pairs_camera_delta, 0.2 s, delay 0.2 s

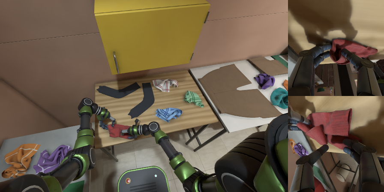R -125 274 868, -59 44 68, 81 38 46, 37, tips 0 -28 146, 12 26 147, -12 26 146. L -254 221 911, 22 80 55, 97 -26 0, 25, tips 0 22 145, 12 -20 146, -12 -20 146. Base. Head -9 54. Camera 1678, 0 -58 -81

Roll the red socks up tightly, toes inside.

R: position x=+0 y=+0 z=+0 grip=+1 thumb thumb_x=+0 thumb_y=+0 thumb_z=+0 index index_x=+0 index_y=+2 index_z=+0 middle middle_x=+0 middle_y=+1 middle_z=+0 | L: position x=-1 y=+0 z=+0 rotation rx=+0.3 ry=+0.9 rz=-1.6 grip=-6 thumb thumb_x=+0 thumb_y=-3 thumb_z=+0 index index_x=+0 index_y=+4 index_z=+0 middle middle_x=+0 middle_y=+5 middle_z=+0 | base forward=+0 left=+0 turn_left=+0.0 | head pan=+0.0 tilt=-0.1
